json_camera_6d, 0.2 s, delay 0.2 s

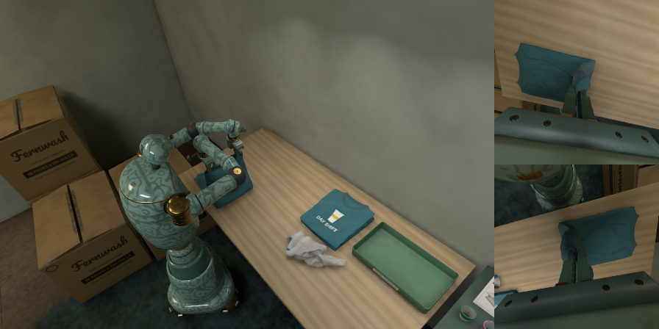R -220 28 1726, 11 70 70, -57 -53 62, 5. L -60 -61 1793, 10 69 71, 57 54 -61, 6. Base. Camera 1428, -14 -73 -67
{"right": {"position": [-0.220, 0.028, 1.726], "rotation": [-0.812, 0.470, -0.347, -0.574, -0.534, 0.621], "gripper": 0.005}, "left": {"position": [-0.060, -0.061, 1.793], "rotation": [0.813, -0.471, 0.341, 0.572, 0.544, -0.613], "gripper": 0.006}, "base": [0.000, 0.000, 0.000]}

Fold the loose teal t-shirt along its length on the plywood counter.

{"right": {"position": [-0.241, 0.036, 1.787], "rotation": [-0.813, 0.467, -0.347, -0.570, -0.519, 0.637], "gripper": 0.006}, "left": {"position": [-0.081, -0.054, 1.855], "rotation": [0.814, -0.468, 0.345, 0.569, 0.522, -0.636], "gripper": 0.006}, "base": [0.000, 0.000, 0.000]}
